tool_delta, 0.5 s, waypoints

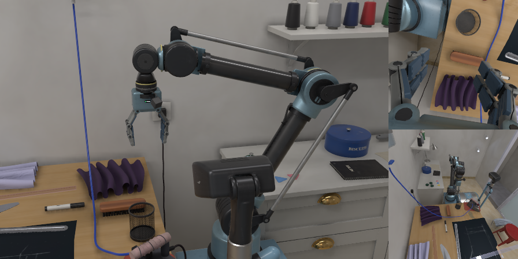R -141 531 1244, 0 100 0, -97 -1 -23, 89. Camera 1636, 0 37 93, 100 -1 0

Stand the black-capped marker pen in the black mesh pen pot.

R458611600507507437457
